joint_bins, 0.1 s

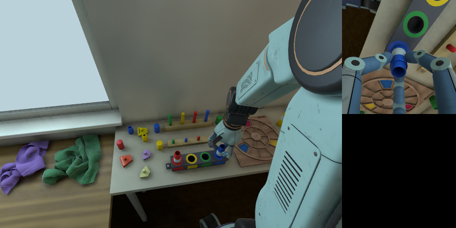R joints 31 4 136 10 33 -20, 250 -161 88, -1 1 -100, 94 -33 -2, 22, tips 0 -20 146, 17 9 146, -15 9 146. Torso joints 234. Base. Camera 44 173 661, 59 -32 -74, -47 -88 0

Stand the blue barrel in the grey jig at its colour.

128 129 128 128 127 128 12 128 128 128 127 128 127 128 128 128 128 128 128 128
